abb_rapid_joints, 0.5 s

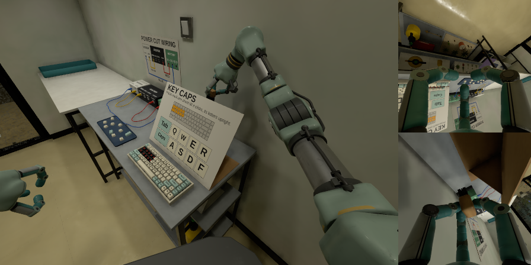R joints 86 24 -33 50 97 -117 -8, 732 -266 253, 46 29 -84, 37 79 48, 14, tips 0 -13 143, 20 12 146, -7 -4 141. L joints 72 71 -62 131 -144 98 114, 482 328 135, 55 -4 -84, 7 100 -1, 25, tips 0 21 133, 18 -10 133, -17 -10 133. Torso joints 264. Base. Camera 110 -24 534, 77 -22 -60, -28 -96 0
T_ROB_R: MoveAbsJ [85.6,24.2,-33.0,50.4,96.7,-116.7,-8.1], vmax, fine, tool0;
T_ROB_R: g_MoveTo 13.8;
T_ROB_R: Set_thumb [0.0,-12.5,143.1];
T_ROB_R: Set_index [20.5,12.4,146.0];
T_ROB_R: Set_middle [-7.0,-4.4,140.6];
T_ROB_L: MoveAbsJ [71.5,71.2,-62.0,130.8,-144.2,97.7,114.0], vmax, fine, tool0;
T_ROB_L: g_MoveTo 24.9;
T_ROB_L: Set_thumb [0.0,20.7,132.5];
T_ROB_L: Set_index [17.6,-10.3,132.5];
T_ROB_L: Set_middle [-17.4,-10.2,132.6];
Set_torso [264.4];
Set_base [0.0,0.0,0.0];

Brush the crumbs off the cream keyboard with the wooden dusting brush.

T_ROB_R: MoveAbsJ [92.8,20.0,-37.9,61.9,110.0,-130.7,15.7], vmax, fine, tool0;
T_ROB_R: g_MoveTo 0.0;
T_ROB_R: Set_thumb [0.0,2.0,134.6];
T_ROB_R: Set_index [-5.9,-10.3,126.7];
T_ROB_R: Set_middle [14.0,-7.4,126.7];
T_ROB_L: MoveAbsJ [71.5,71.2,-62.0,130.7,-144.1,97.7,114.0], vmax, fine, tool0;
T_ROB_L: g_MoveTo 25.0;
T_ROB_L: Set_thumb [0.0,20.3,133.0];
T_ROB_L: Set_index [17.9,-10.6,132.8];
T_ROB_L: Set_middle [-17.6,-10.6,132.9];
